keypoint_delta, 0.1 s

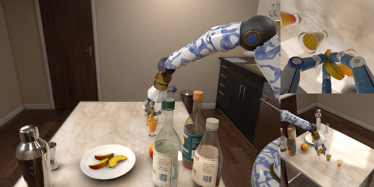R 51 395 880, -21 92 32, -2 33 -94, 9, tips 0 -11 144, 12 6 145, -12 5 144. Camera 1444, 0 33 95, 100 1 0

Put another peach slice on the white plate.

R500489500500504491500497509t500503499i492497496m508497496
